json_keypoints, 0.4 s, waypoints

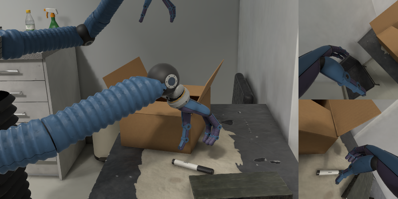R 934 -218 87, 0 0 -100, 87 50 0, 70, tips 15 -1 143, 23 84 142, 6 84 142, -10 85 137. L 767 438 372, 0 0 -100, -100 0 0, 116, tips 15 27 139, 23 -111 142, 6 -111 142, -10 -112 137. Camera 938 -1193 556, -13 94 -32, 99 12 -4
{"right": {"points": [933.5, -217.6, 206.9, 894.6, -240.4, 86.8, 972.9, -195.2, 86.9], "thumb": [15.2, -1.4, 142.9], "index": [23.0, 84.0, 142.1], "middle": [5.9, 84.0, 142.0], "ring": [-10.4, 85.1, 137.4]}, "left": {"points": [767.2, 438.0, 492.3, 698.8, 437.8, 372.4, 835.0, 437.8, 372.2], "thumb": [15.2, 26.9, 138.8], "index": [23.0, -110.9, 142.2], "middle": [6.0, -110.9, 142.1], "ring": [-10.5, -111.5, 137.5]}}

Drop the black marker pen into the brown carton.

{"right": {"points": [933.8, -218.4, 183.4, 897.8, -238.9, 63.4, 970.2, -198.4, 63.4], "thumb": [15.1, 2.0, 142.8], "index": [23.0, 79.0, 142.1], "middle": [5.9, 79.5, 142.0], "ring": [-10.4, 80.1, 137.4]}, "left": {"points": [767.0, 437.9, 492.3, 698.8, 437.8, 372.4, 835.0, 437.8, 372.3]}}
